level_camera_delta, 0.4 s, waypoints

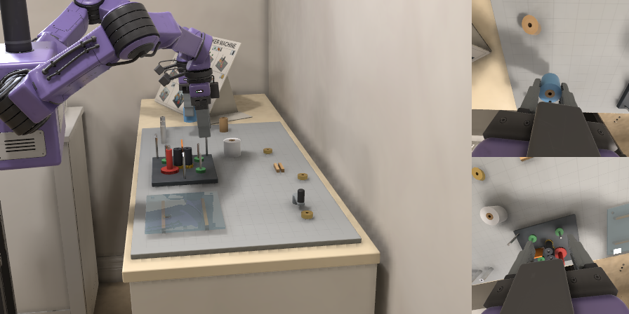R -88 440 1540, 7 100 0, 3 0 -100, 68. L -150 479 1881, 1 100 1, -5 1 -100, 40. Base. Camera 574, -1 32 95, 100 2 0

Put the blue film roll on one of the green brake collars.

R584506470499475508500 L478474367499500501490
